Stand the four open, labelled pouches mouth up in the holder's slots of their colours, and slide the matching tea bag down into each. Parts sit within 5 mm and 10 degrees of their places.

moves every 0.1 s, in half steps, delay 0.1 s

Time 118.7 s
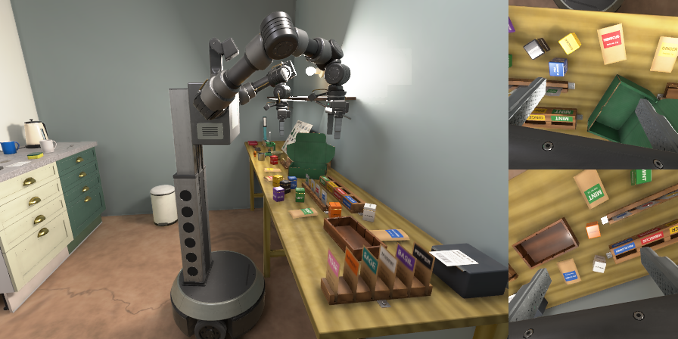C516 R575540491500600500507500600110e520460463 L538554603500600500506500600110e549468660

hold
B500500498
B500500493
B500500485
B500500476
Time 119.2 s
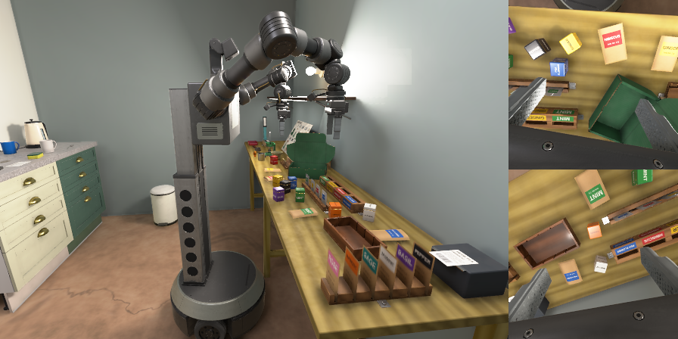C516 R574540490500600500508500600110e519460463 L538554602500600500508500600110e550468660

R498500496 B500500469
B500500462
L500500497 B500500456
R498500499 B500500449
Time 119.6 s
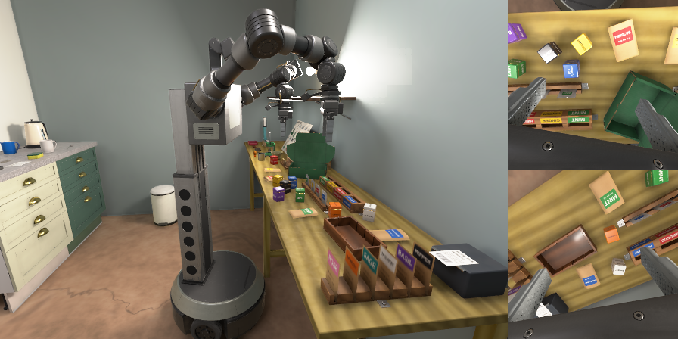C516 R564540477500600500518500598110e509460457 L540554592500600500518500598110e556468650

B500500444
B500500438
B500500433
B500500428
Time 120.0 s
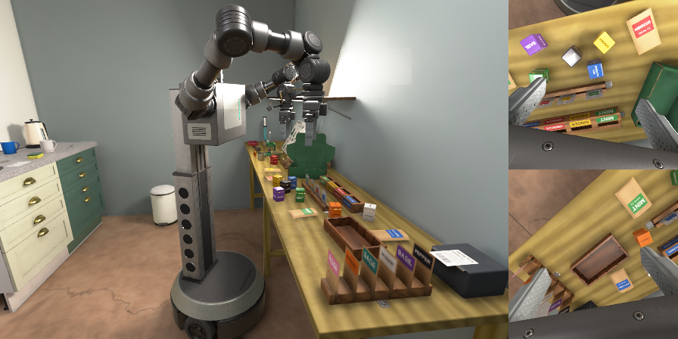C516 R545540457500600500535500594110e488460447 L541554575500600500534500594110e566468630

B500500425
R497498500 B500500422
B500500419
L498498499 B500500417
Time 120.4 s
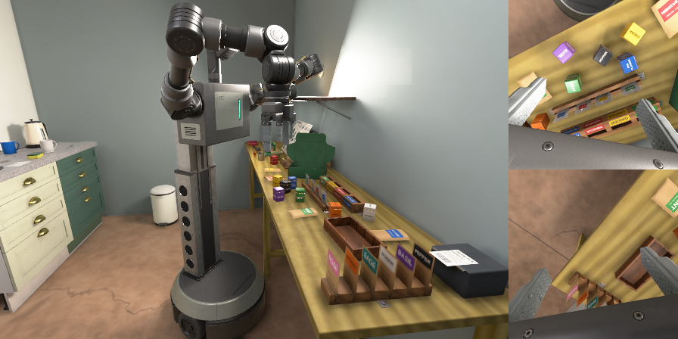C516 R518540440500600500552500585110e457460441 L538554556500600500552500585110e575468602

R497500500 B500500416
B500500415
L499500502 B500500415
B500500416
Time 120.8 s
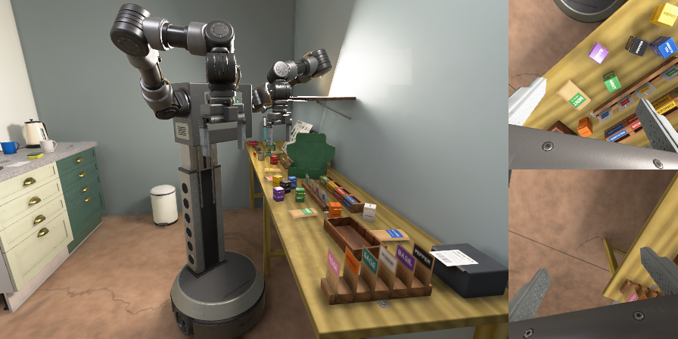C516 R481540426500600500572500569110e421460442 L529554533500600500572500569110e576468568

B500500417
B499500421
B499500423
B500500428
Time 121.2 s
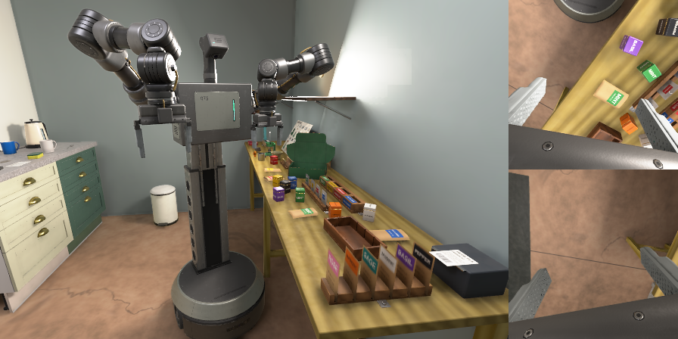C516 R442540421500600500587500549110e388460452 L514554513500600500587500550110e569468536

B501500433
R503500500 B500500437
B500500442
B500500447
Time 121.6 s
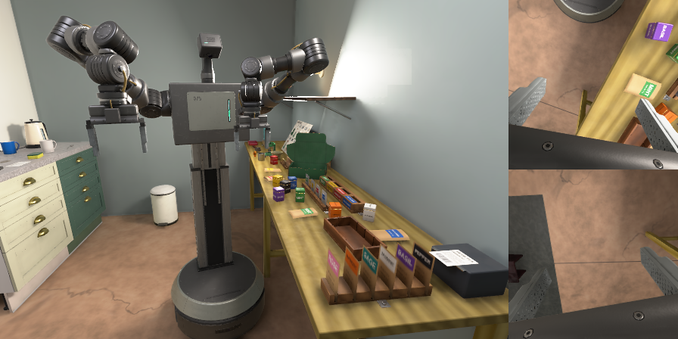C516 R405541426500600500596500528110e363460466 L497554499500600500596500528110e557468511

R502498501 B500500454
L502500501 B500500461
B500500468
B500500476
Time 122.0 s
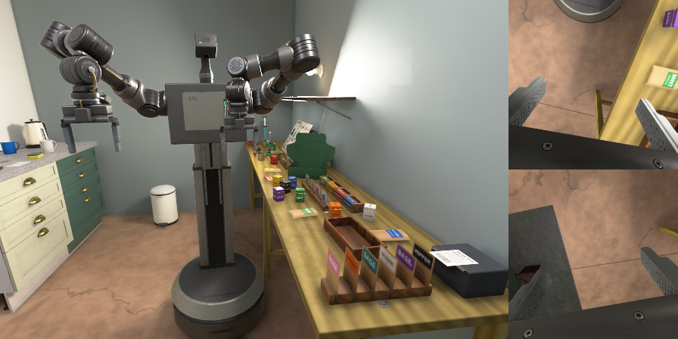C516 R385540432500600500599500515110e348460479 L486554493500600500599500515110e546468496

B500500483
R504500501 L503500502 B500500490
B501500496
B506500500
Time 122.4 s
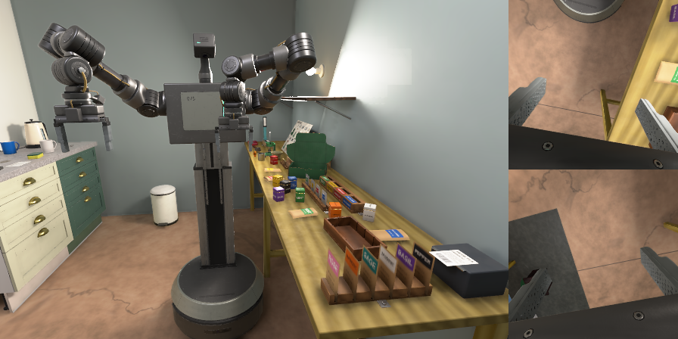C516 R379540435500600500599500511110e342460484 L482554491500600500599500511110e541468490

B514500501
B523500501
B532500500
B539500500
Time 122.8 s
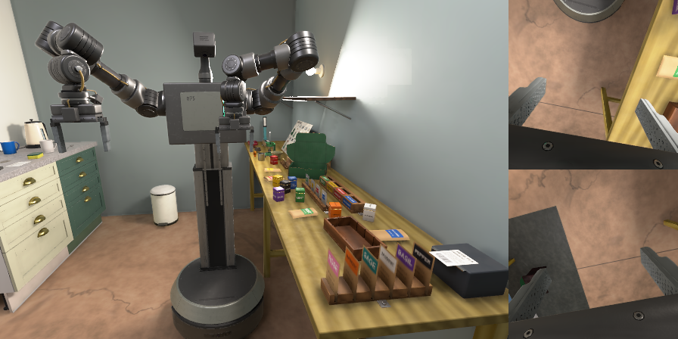C516 R380540429500600500599500511110e343460479 L483553485500600500599500511110e542468485

B546500500
B552500500
B558500500
B562500500
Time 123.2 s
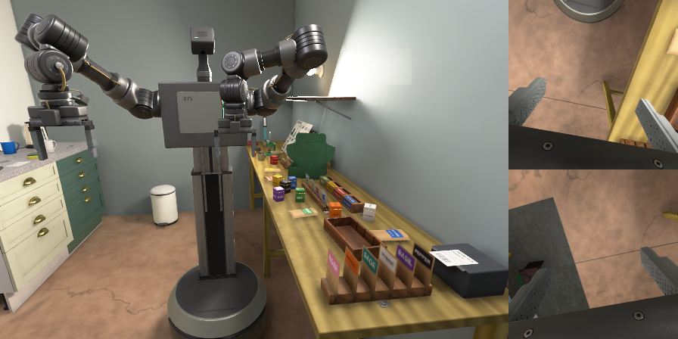C516 R382540408500600500599500511110e345460459 L486554464500600500599500511110e544468465

B566500500
B568500500
B569500500
B571500500
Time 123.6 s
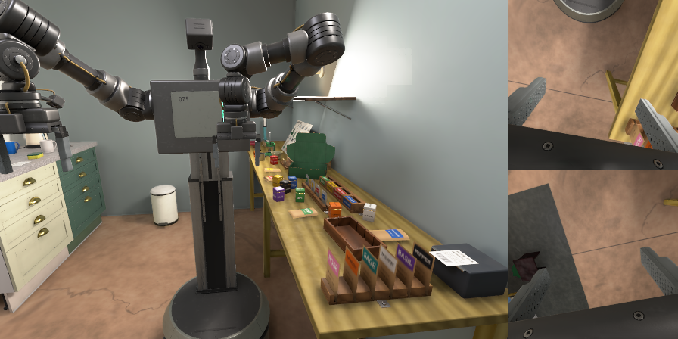C516 R385541379500600500599500511110e348460432 L489554435500600500599500511110e547468437

B570500500
B568500500
B566500500
B561500500
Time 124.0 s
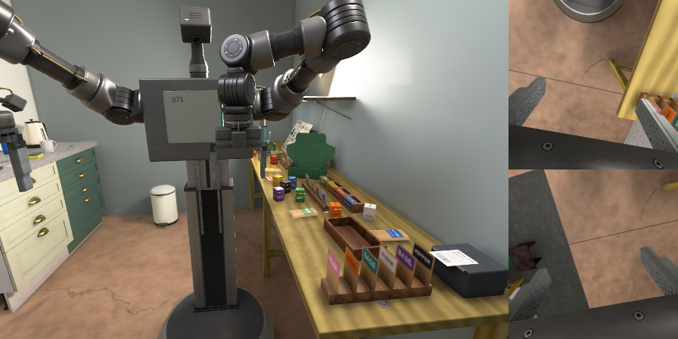C516 R388540352500600500599500511110e352460401 L492554408500600500599500511110e551468407

B556500500
B551500500
B546500500
B538500500
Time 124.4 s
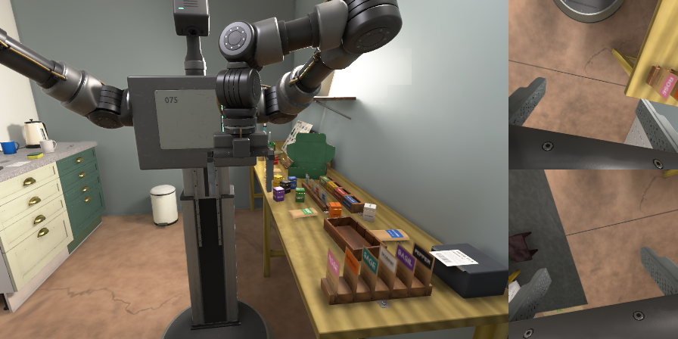C516 R391540325500600500599500511110e354460377 L495554381500600500599500511110e553468383

B531500500
B523500500
B514500500
hold
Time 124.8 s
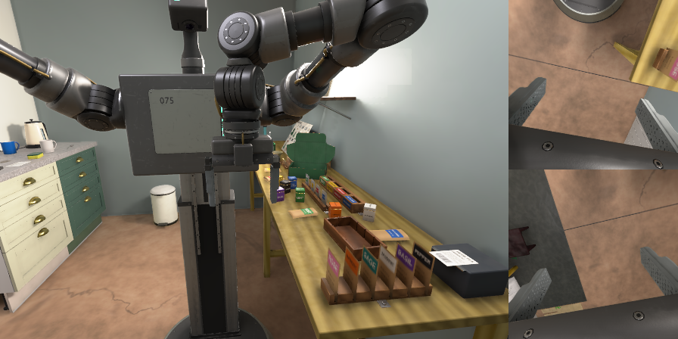C516 R393541312500600500599500511110e356460363 L496554368500600500599500511110e555468369

B501500503
B499500509
B500500517
R502500497 B500500524
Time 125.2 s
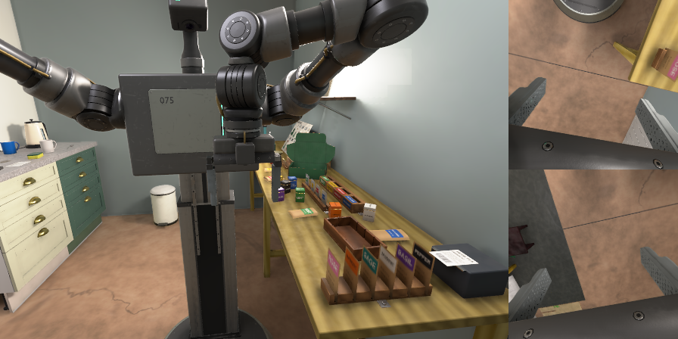C516 R394540312500600500599500512110e357460360 L497554369500600500599500512110e556468368

R504500495 B500500531
R504500498 L503500500 B500500538
B500500544
B500500549
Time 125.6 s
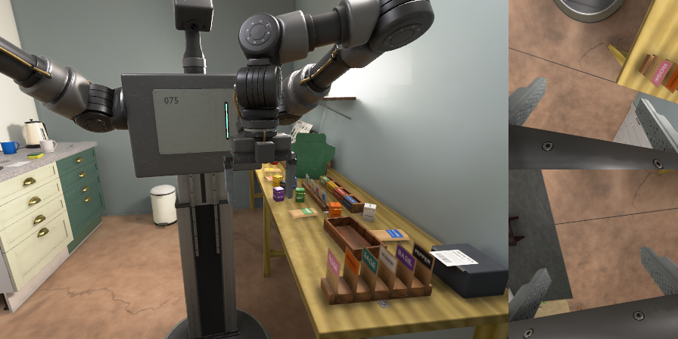C516 R408541306500600500598500521110e366460352 L505554372500600500598500521110e563468378

L502500501 B500500555
B500500561
R503500500 B500500565
B500500569
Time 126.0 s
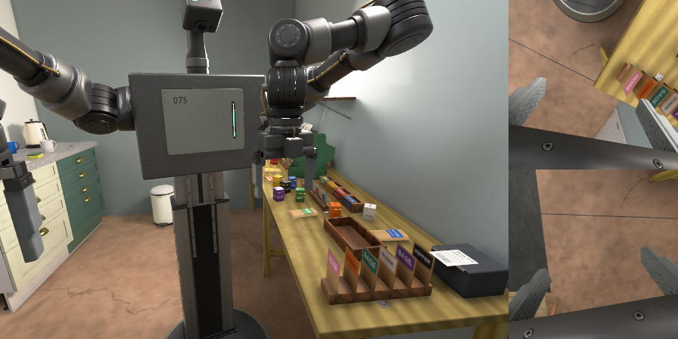C516 R437541300500600500592500538110e384460338 L520554383500600500592500539110e575468396

B500500574
B500500577
R502498501 B500500579
B500500581
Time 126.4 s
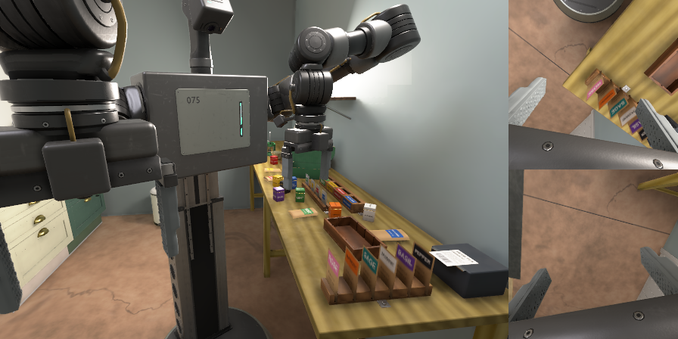C516 R472540299500600500581500558110e412460325 L535554399500600500581500558110e586468423

B500500584
L500500503 B500500584
B500500585
B500500585
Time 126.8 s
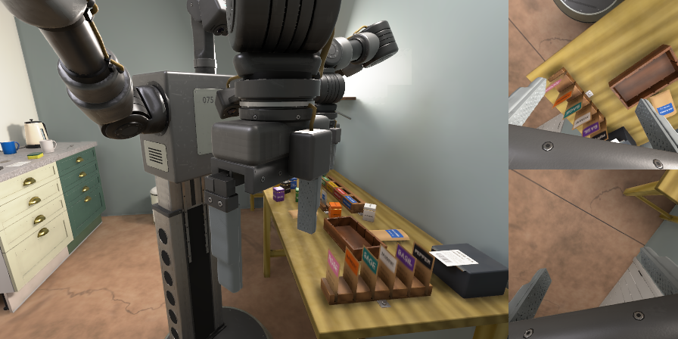C516 R507540306500600500567500574110e446460318 L545554417500600500567500575110e590468456

B500500584
B500500583
B500500581
B500500578
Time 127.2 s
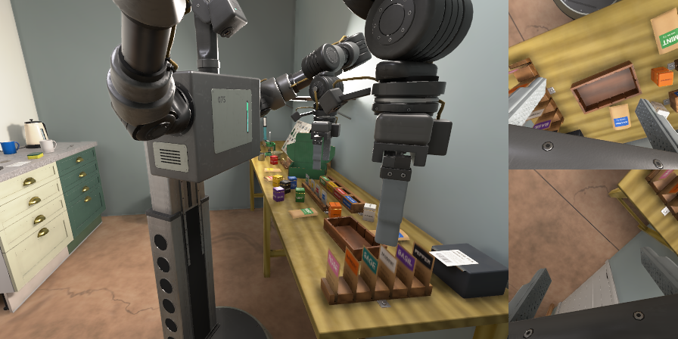C516 R547540327500600500543500590110e482460320 L553554444500600500543500590110e586468490

B500500576
B500500573
B500500568
B500500564
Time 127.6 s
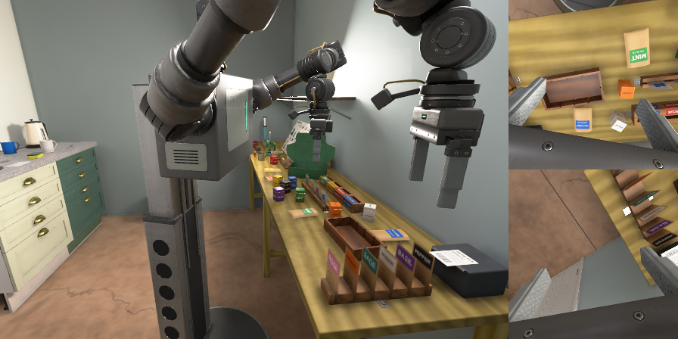C516 R574540350500600500522500598110e512460329 L554554466500600500522500598110e575468518

B500500558
B500500553
R497500498 B500500547
B500500541
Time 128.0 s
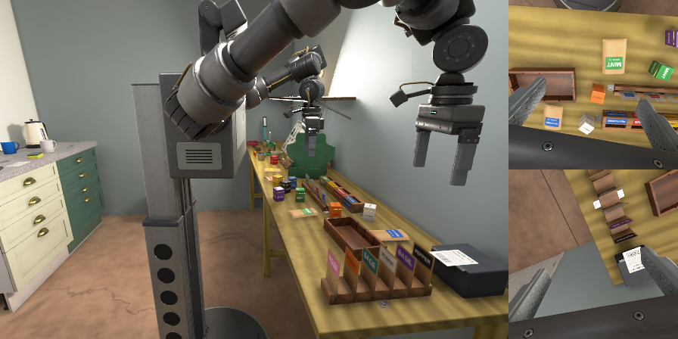C516 R591540372500600500505500600110e534460342 L551554482500600500504500600110e562468538

L500498497 B500500535
B500500529
B500500522
B500500515
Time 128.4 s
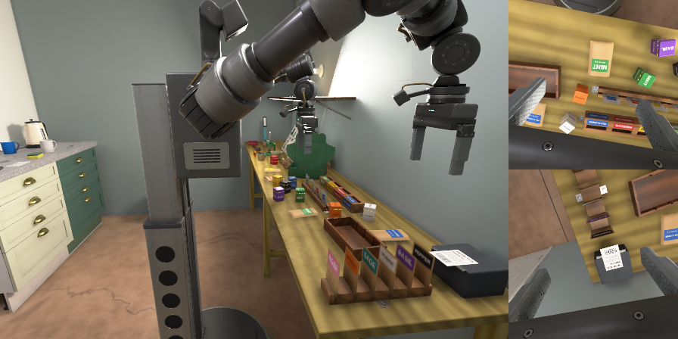C516 R598540385500600500495500600110e546460350 L548554491500600500494500600110e553468549

R498500496 L501500498 B500500508
hold
hold
L498500499
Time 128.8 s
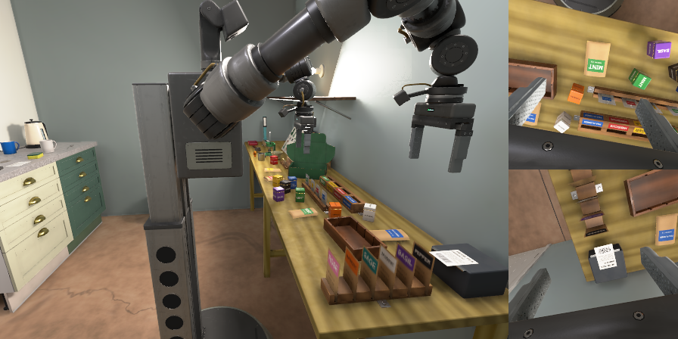C516 R600540388500600500492500600110e549460353 L547554493500600500492500600110e550468552

hold
hold
hold
R503510512501498496473 L502496494497498498473
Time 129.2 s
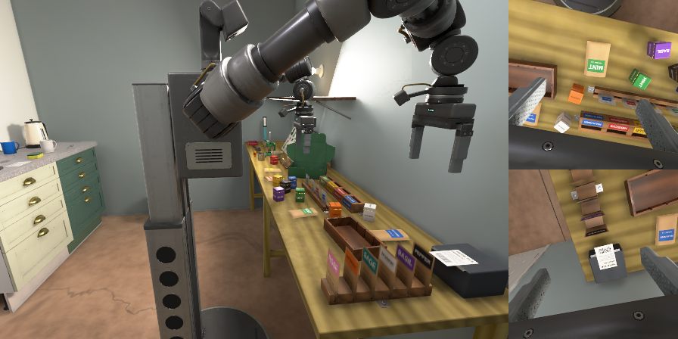C516 R600540388500600500492500600110e549460353 L547554493500600500492500600110e550468552

R509522527502496494500 L505492486491494495500e491490511
R518542552504494488500 L511486476482488491500e488490519
R526556571505494484500 L514482468476482489500e489498527
R530570586507492480500 L520478460469478488500e491508531
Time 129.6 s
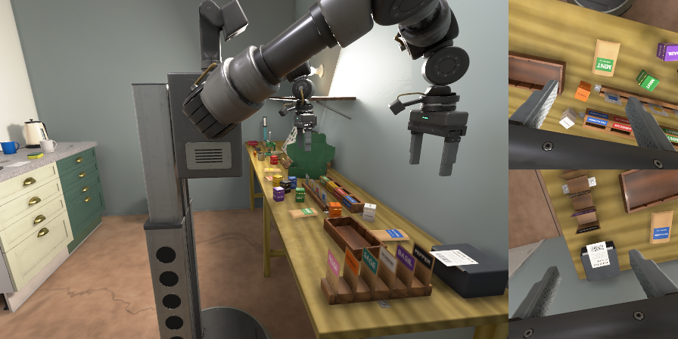C516 R602546394505600502490499599083e551462353 L548552489505600492487508599083e549467553

R532576590507492478500 L523478457467476490500
R533582591507492478500 L526478457466474492500
R531584587507492478500 L524478458468474493500
R532588583509492479500e541558542 L526478462466472494500
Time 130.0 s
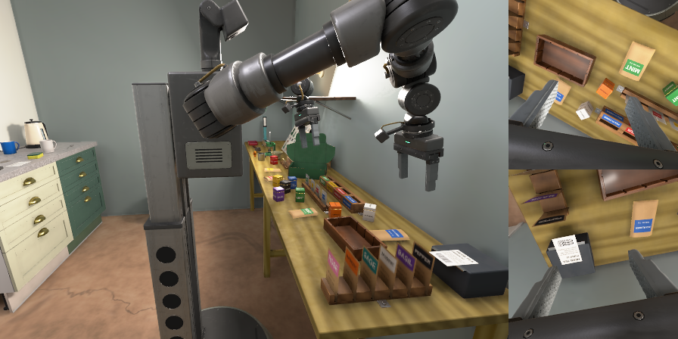C516 R608561412519598507484496599083e559471359 L553548481514595473472530591083e547469559

R533592578509494479500e541574539 L530480465467472497500
R531596574507496478500e540590536 L533484467467472500500
R529598570506500479500 L535484471468472503500
R524598571505504481500 L538486476469470504500
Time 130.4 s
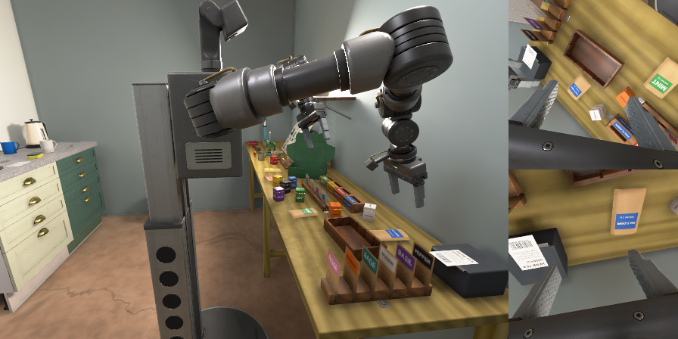C516 R614579428532594512480494598083e567485368 L559544475523587456457549576083e547474565

R518596575502508484500e530596566 L537490481468470506500
R508584584499516489500e524588587 L538492486470470507500
R502572590495522496500e521588607 L539494492470470510500
R500558576493524502500 L541498499471470511500
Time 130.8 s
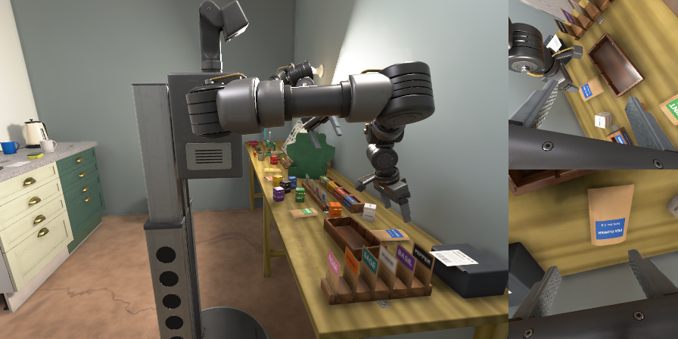C516 R616597443541591510487495599083e573503381 L567542471530578444441561553083e547482570

R498554552491524508500e501576587 L540502503471470511500
R501540526492516507500 L538506509472470514500
R501524506496508505500 L536508515472470514500
R503510500 L536512522473470515500
